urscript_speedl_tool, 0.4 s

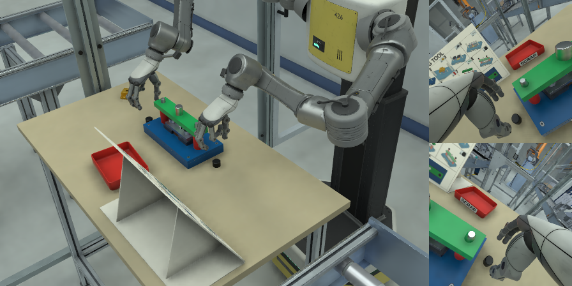R -280 896 1477, 3 100 -4, -80 0 -60, 58, tips 12 14 134, 26 87 135, 7 88 135, -11 43 71. L -50 887 1223, 0 100 0, 80 0 60, 58, tips 12 -13 134, 26 -88 135, 7 -87 135, -11 -43 71. Base. Camera 986, -3 59 81, 100 5 0

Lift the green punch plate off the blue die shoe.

speedl(in_tool([0.070, -0.027, -0.077, 0.00, 0.58, 0.00]), a=5) # right
rq_move(113) # right
set_thumb([0.000, 0.000, 0.000]) # right
set_index([0.000, 0.000, 0.000]) # right
set_middle([0.000, 0.000, 0.000]) # right
set_ring([0.000, 0.000, 0.000]) # right
speedl(in_tool([0.184, -0.011, -0.107, 0.00, 0.00, 0.00]), a=5) # left
rq_move(113) # left
set_thumb([0.000, 0.000, 0.000]) # left
set_index([0.000, 0.000, 0.000]) # left
set_middle([0.000, 0.000, 0.000]) # left
set_ring([0.000, 0.000, 0.003]) # left
set_base([0.000, 0.000, 0.000])
